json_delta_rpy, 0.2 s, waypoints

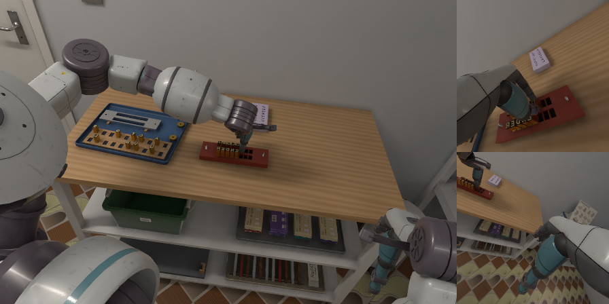R 469 -596 237, 0 0 -100, 100 0 0, 119, tips 21 -13 152, 30 130 154, 6 130 155. L 833 -135 52, 3 0 -100, -91 -42 -3, 2, tips 22 -43 153, 25 -73 155, 8 -56 79. Base. Camera 20 -418 831, 67 27 -69, 43 -90 6

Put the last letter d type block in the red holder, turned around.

{"right": {"position": {"x": 0.1, "y": 0.0, "z": 0.1}, "thumb": {"thumb_x": 0.0, "thumb_y": 0.1, "thumb_z": 0.0}}, "left": {"position": {"x": 0.0, "y": 0.0, "z": -0.2}, "thumb": {"thumb_x": 0.0, "thumb_y": 1.0, "thumb_z": 0.0}, "index": {"index_x": 0.0, "index_y": -1.0, "index_z": 0.0}, "middle": {"middle_x": 0.0, "middle_y": 0.4, "middle_z": 0.0}}, "base": {"forward": 0.0, "left": -0.1, "turn_left": 0.0}}
